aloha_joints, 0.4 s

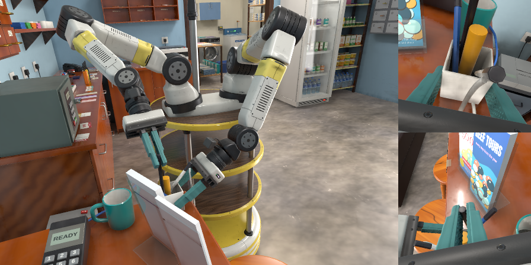R joints -86 -51 -104 135 45 -22 72, 567 -331 942, 75 13 -64, 17 -99 0, 9. L joints -10 65 18 103 100 29 13, 548 -294 809, 6 -85 -53, -100 -8 0, 62. Camera 1155 -403 1270, -88 27 -40, 32 95 -5
[-0.171, 1.129, 0.319, 1.793, 1.747, 0.513, 0.220, 0.56, -1.494, -0.897, -1.811, 2.363, 0.784, -0.385, 1.257, 0.08]

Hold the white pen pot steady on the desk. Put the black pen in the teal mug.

[-0.170, 1.131, 0.318, 1.791, 1.747, 0.513, 0.217, 0.50, -1.425, -0.620, -1.756, 2.325, 0.945, -0.157, 1.288, 0.00]
